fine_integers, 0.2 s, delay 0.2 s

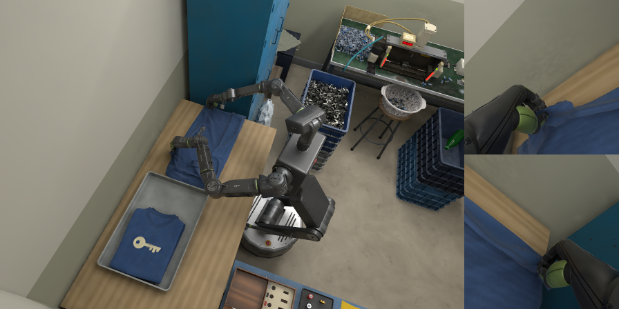R 694 -229 835, 12 1 -99, 98 15 12, 0, tips 15 49 120, 17 60 126, 4 54 124, -13 51 122, -28 53 110. L 680 181 883, 27 6 -96, -94 -20 -28, 0, tips 19 -46 121, 23 -61 126, 4 -55 124, -13 -51 121, -28 -53 109. Base. Camera -7 1002 2490, 20 -50 -84, -86 -50 9
69417,-22862,83500,19901,23153,1243,0,1506,4920,12021,1725,5955,12587,350,5374,12373,-1255,5103,12176,-2789,5287,10966,67982,18123,88344,-22597,18342,-2497,0,1899,-4622,12127,2273,-6070,12647,387,-5515,12411,-1289,-5113,12133,-2751,-5300,10894,0,0,0

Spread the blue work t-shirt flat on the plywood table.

69380,-22852,83536,19895,23157,1243,0,1904,6950,10899,1951,3760,11694,427,4873,12149,-1256,5186,12177,-2782,5284,10966,65699,17905,91083,-22617,18350,-2478,0,1930,-6890,10906,1945,-3909,11780,428,-4867,12074,-1289,-5192,12131,-2745,-5297,10895,3,5,-2
